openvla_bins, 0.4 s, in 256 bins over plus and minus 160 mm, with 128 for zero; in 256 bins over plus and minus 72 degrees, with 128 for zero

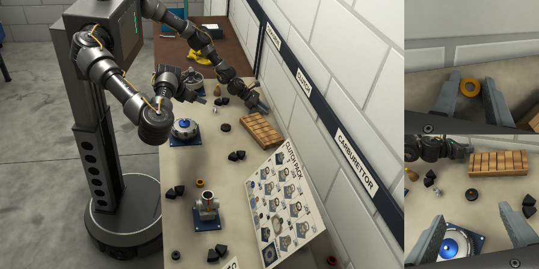R -18 -156 1429, 58 19 79, 63 52 -58, 69. L 341 -130 1829, 79 58 19, -29 62 -73, 29. Base. Camera 1105, 3 -76 -65

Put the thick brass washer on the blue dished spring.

128 128 128 128 128 128 159 128 124 125 128 128 128 44 128 128 128
